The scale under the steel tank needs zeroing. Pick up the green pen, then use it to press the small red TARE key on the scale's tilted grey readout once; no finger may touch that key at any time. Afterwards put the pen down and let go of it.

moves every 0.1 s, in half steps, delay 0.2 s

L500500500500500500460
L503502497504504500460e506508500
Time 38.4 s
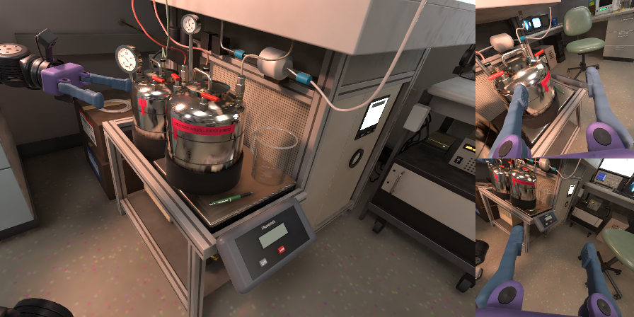C533 R493557229534523591594500465100e400568160 L440554381599511488489495401100e327547332

L508508490512510502460e516522502
L515518478528524504460e522526517
L522528464545538506460
L527538457557546502464
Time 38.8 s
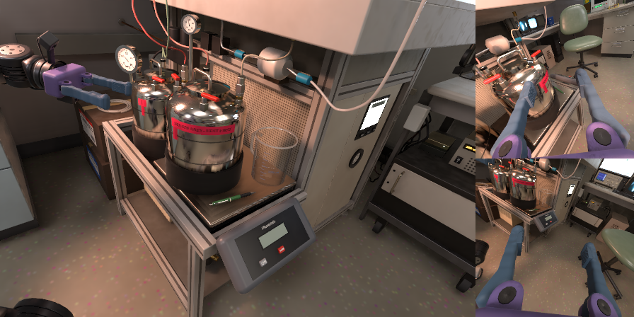C533 R493557229534523591594501465100e400568160 L442555379598513483483502402060e329550332

L528544453563552498500
L534548451564554490500
L540548451563550481500
L546546451561546474500
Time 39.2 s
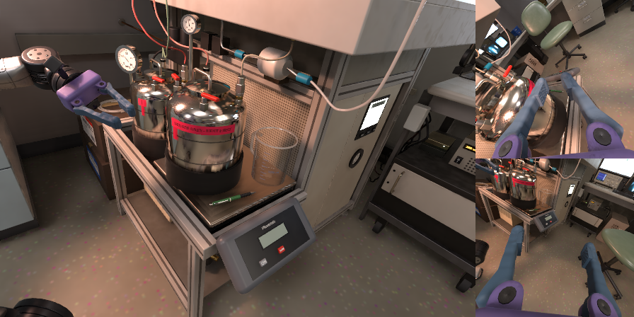C533 R493557229533523591594501465100e400568160 L448563369587526458451542424024e334554343

L548546452561542468500
L549544454561540463500e541524526
L550542457562538461500e540520526
L548540463563534462500
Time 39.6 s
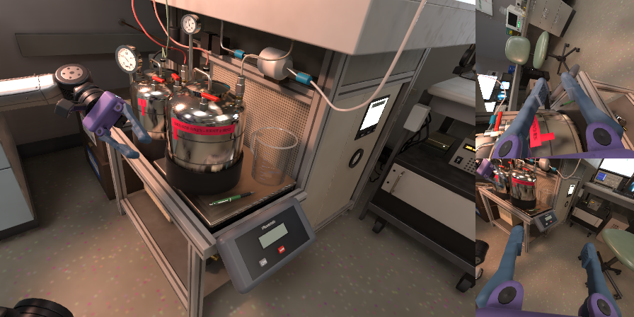C533 R493557229534523591594501465100e400568160 L458574358576532444446579472024e345561350

L548536464564532460500
L547534466564534460500
L548532469566534461500
L544530474569536464500
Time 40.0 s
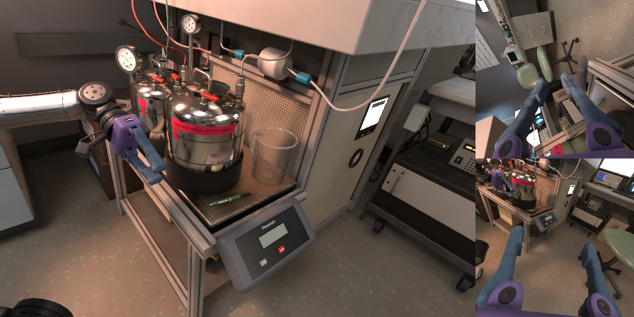C533 R493557229534523591594500465100e400567160 L469583350571537440473593526024e354566354

L543528478570538467500
L541524481570540469500
L538522484571540471500
L536520490570542473500
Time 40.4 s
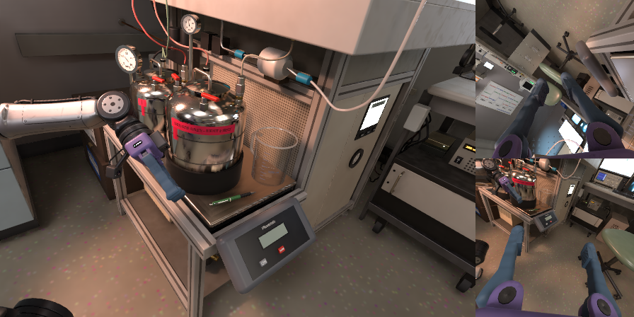C533 R493557229534523591594500465100e400568160 L479589344566549443511568572024e363568359

L535518492569544475500
L534516496570546477500e553488548
L534514500571548482500e557486547
L532512506570548484500
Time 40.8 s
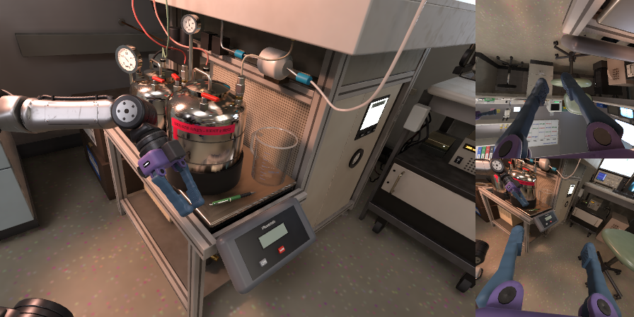C533 R493557229534523591594501465100e400568160 L487594341560565453548518586024e373567370

L529510507570548486500
L529508509571548488500
L529508513572548491500
L529508519571550493500e565476527
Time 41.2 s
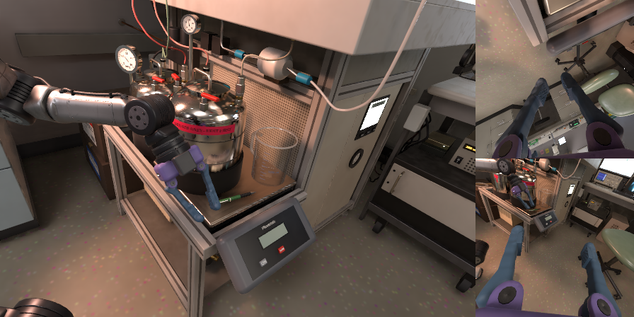C533 R493557229534523591594500465100e400568160 L494596342555579471575469558024e386562380

L529508526572548497500e561478519
L529510532572546502500e560476516
L528512540571546503500e557476513
L529514554571548510500e553476512
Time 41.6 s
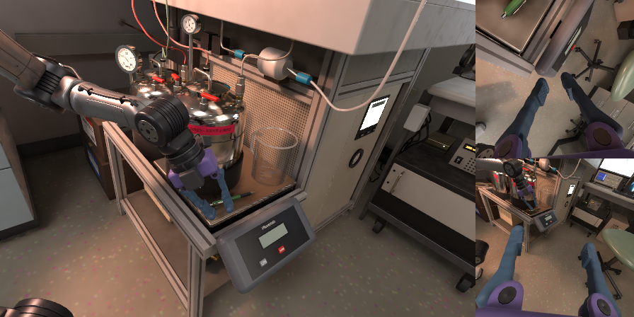C533 R493557229534523591594500465100e400568160 L501598347552585498585448503024e400557387

L530516567569546515500
L529520582556540521500
L526526595539532527500
L517530590525524529500
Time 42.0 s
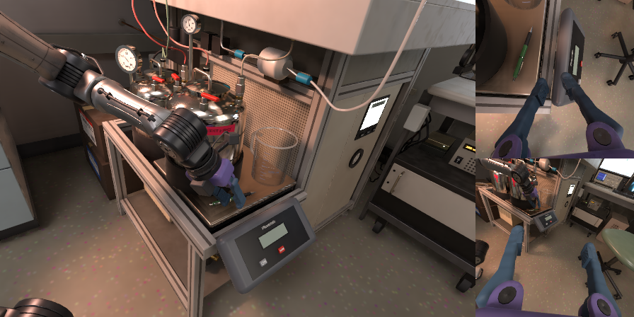C533 R493557229534523591594501465100e400568160 L507602360548584525580469449024e412551390

L510532570521518525500
L506526547517514517500
L503518527511510511500
L501510513506506507500
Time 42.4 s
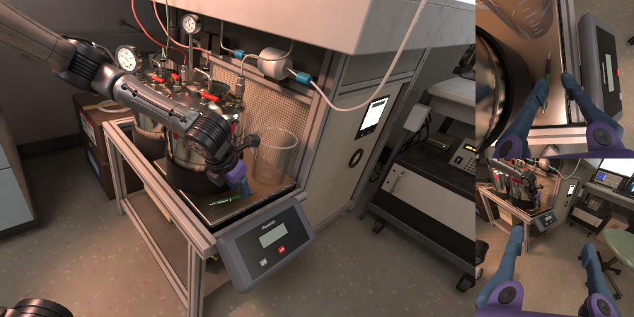C533 R493557229534523591594500465100e400568160 L511608378537586535573497432024e419545392

hold
hold
L498500499
L489498500503502497500
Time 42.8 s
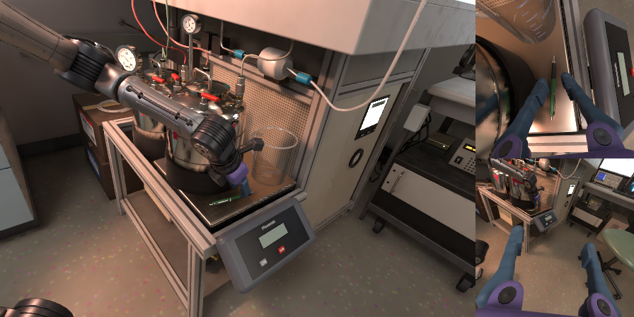C533 R493557229534523591594501465100e400568160 L511610381534586537571502429024e420545391

L478498500507504494500
L477506500510506491500
L479518499511508489500
L485528499508508490500
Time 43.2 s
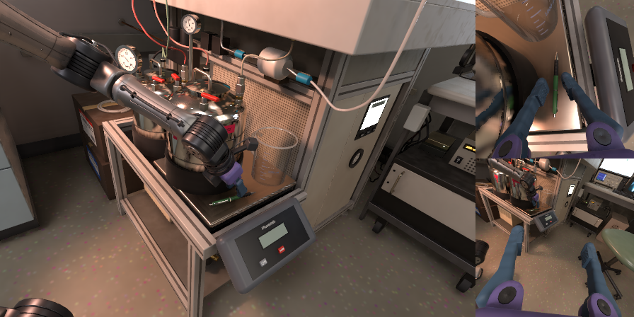C533 R493557229534523591594500465100e400568160 L508610381538584540569503428024e418544393

L494534498505504493500
L500534500503502497500
L500528500
L500520500
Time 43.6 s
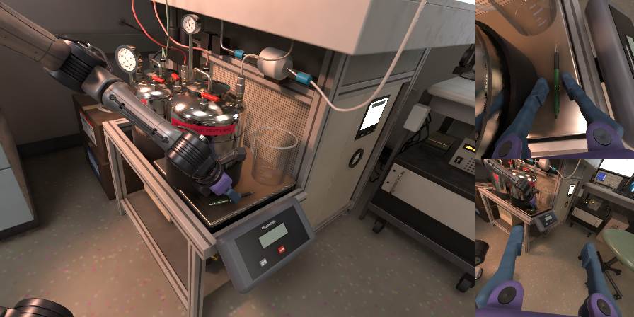C533 R493557229533523591594501465100e400568160 L506616381545579542566503425024e414546393

L498518499
hold
L498518499
hold
hold
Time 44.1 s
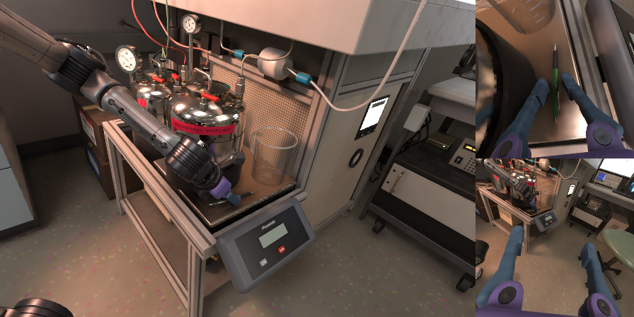C533 R493557229534523591594500465100e400568160 L506618381546578542566502425023e414547392

L498518499499500502477
hold
hold
L498518499500500504500
hold
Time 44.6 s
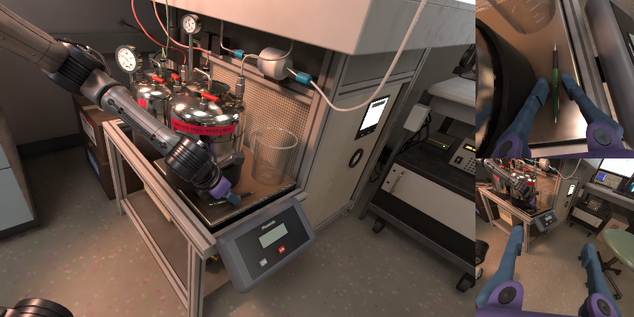C533 R493557229534523591594500465100e400568160 L507618380547578542566501425018e414547392

hold
L494504504
L496480500
L509452488496494500500
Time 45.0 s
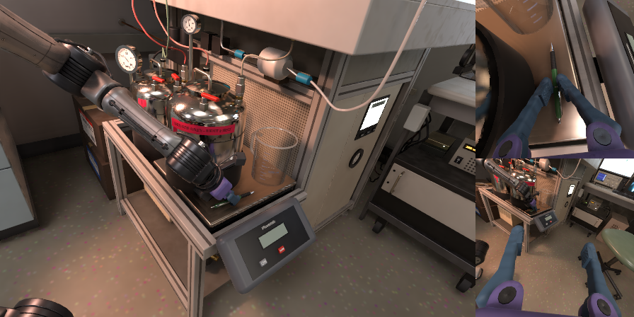C533 R493557229534523591594500465100e400568160 L507618380546578542566501425008e414548392

L526430471488486493500
L534434460478476490500
L537448452471466487500
L538462450467462485500
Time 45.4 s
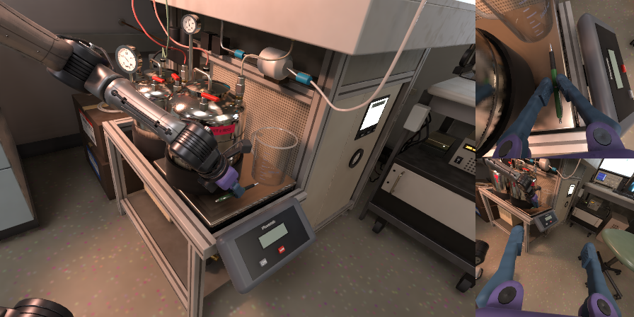C533 R493557229534523591594500465100e401568160 L510607376545580540571495430008e416546393

L538472450467460485500e528536455
L537478452465458485500
L537482452465456485500
L537486452466456487500
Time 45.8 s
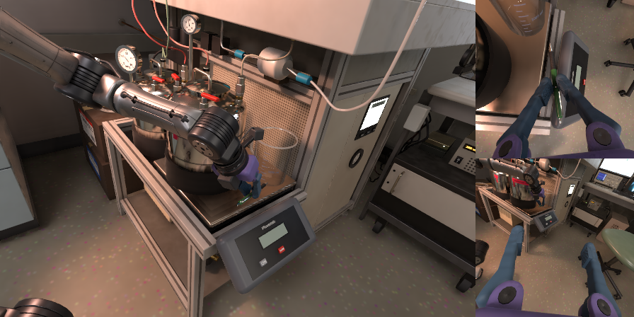C533 R493557229533523591594501465100e401568160 L518599365543584532586472458008e422551385

L537490452466456489500
L536494449465456491500
L536498449465454491500
L539504448467454492500
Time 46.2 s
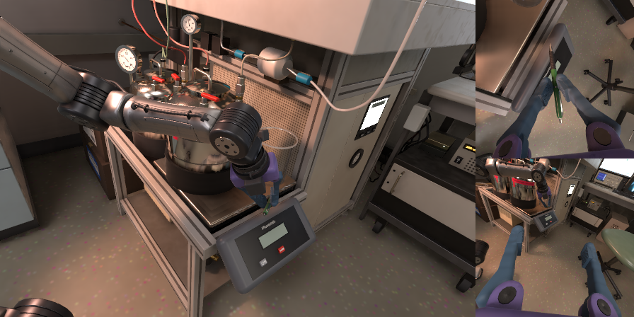C533 R493557229534523591594500465100e401568160 L526597355541588523591458498008e429558374

L539508448468456494500
L539516446468456494500
L542524445470456495500
L538536450475464497500
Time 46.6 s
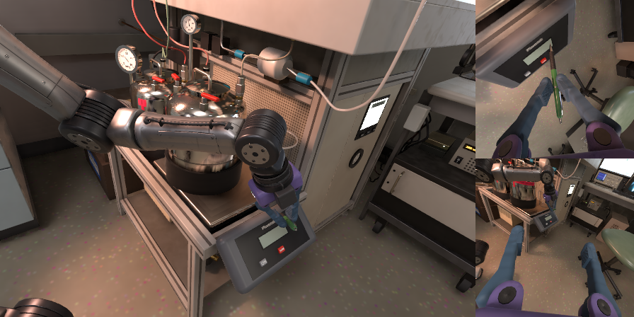C533 R493557229534523591594500465100e401568160 L535598343539591514582459540008e437561360

L530548460483476500500
L519548477490486498500
L508538495
L500524504
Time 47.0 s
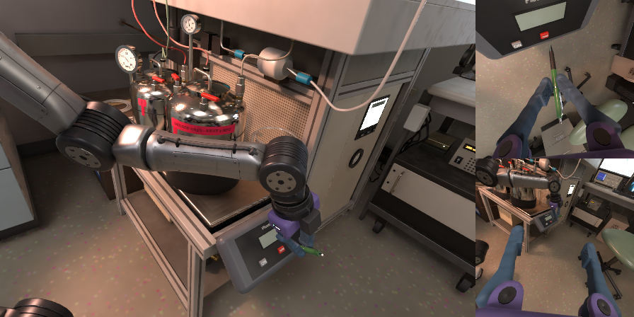C533 R493557229534523591594501465100e401568160 L542607333537593508569467565008e443561347

hold
hold
hold
hold
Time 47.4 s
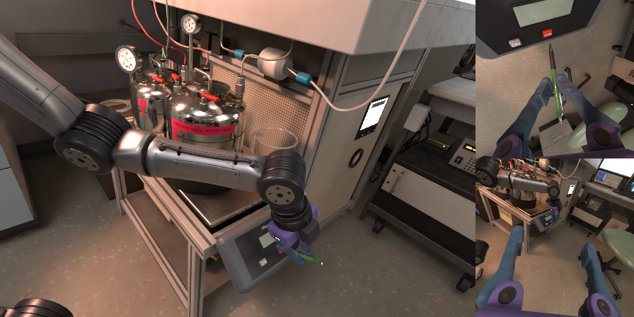C533 R493557229534523591594501465100e400568160 L543611333538592508568467566008e444561345

L496504505
L492508510
L491510514
L491510512
L492510510
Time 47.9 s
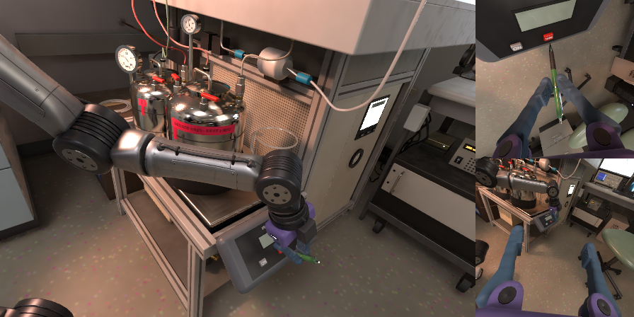C533 R493557229533523591594501465100e401568160 L542612335538592508568467565008e443562346

L495508507
L498508506
L498508506500500500500
hold
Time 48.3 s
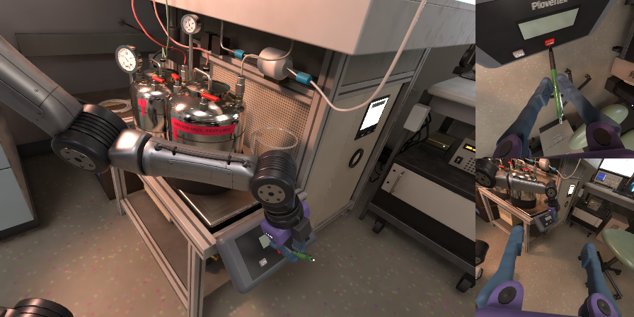C533 R493557229534523591594500465100e401568160 L541613336538592508568466565008e441563348

L499506504
L501498496
L504488489
L506476485
